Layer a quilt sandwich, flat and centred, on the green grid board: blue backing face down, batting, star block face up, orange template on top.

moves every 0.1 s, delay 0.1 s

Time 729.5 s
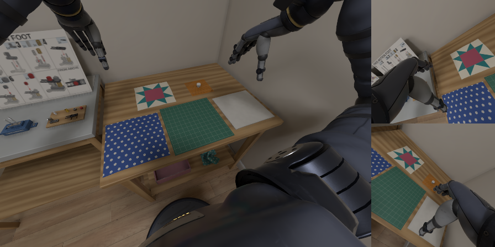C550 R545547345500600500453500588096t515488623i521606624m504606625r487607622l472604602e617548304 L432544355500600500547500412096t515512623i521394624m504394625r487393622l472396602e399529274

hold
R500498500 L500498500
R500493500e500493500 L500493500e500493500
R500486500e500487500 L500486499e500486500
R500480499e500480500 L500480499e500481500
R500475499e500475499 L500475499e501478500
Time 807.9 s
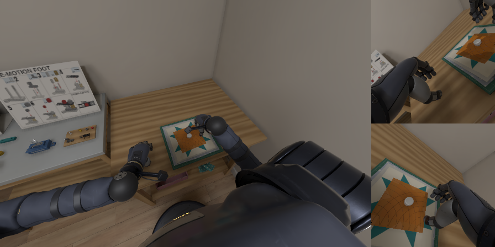C550 R523634350497599513477487596050t515515625i521579626m504580625r487579621l472582610e587622269 L458630310498595530506530405040t515481625i521425625m504426625r487425622l473423610e382588248

R549491496506491502500
R549491496507491502500
R546491496506491502500
R541492497505493502500
R532494498505495502500
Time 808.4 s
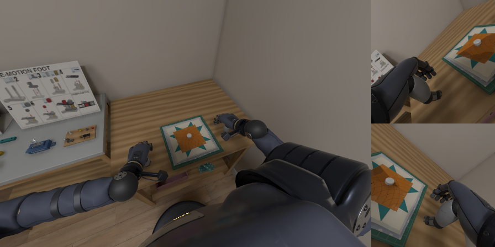C550 R548629348490597523461475589050t515514625i521579626m504580625r487579621l472582610e610601250 L458630310498595530506530405040t515481625i521425625m504426625r487425622l473423610e382588248

R523496499504496501500
R513498499
R504499500500499500500
hold
R500501500
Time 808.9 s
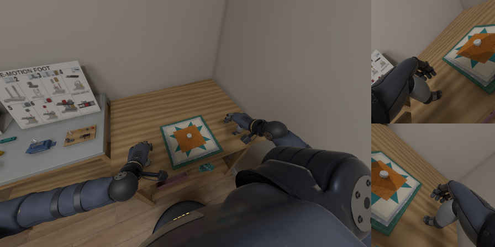C550 R556627348487596527457470585050t515514625i521579626m504580625r487579621l472582610e614595246 L458630310498595530506530405040t515481625i521425625m504426625r487425622l473423610e383588248

hold
hold
hold
hold
hold
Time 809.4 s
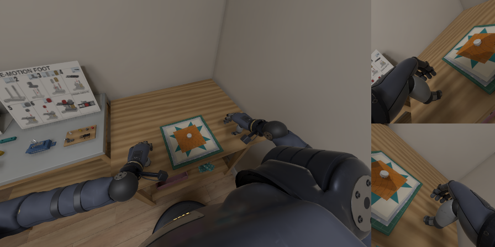C550 R556628347487596526457471586050t515514625i521579626m504580625r487579621l472582610e614595246 L458630310498595530506530405040t515481625i521425625m504426625r487425622l473423610e383588248

hold
hold
hold
hold
hold
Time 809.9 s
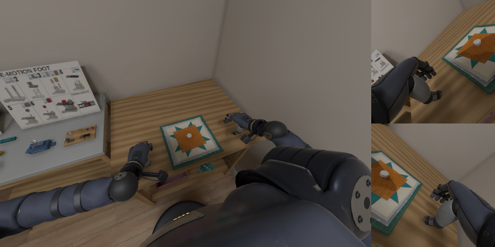C550 R556628347487596526457471586050t515514625i521579626m504580625r487579621l472582610e614595246 L458630310498595530506530405040t515481625i521425625m504426625r487425622l473423610e383588248

done
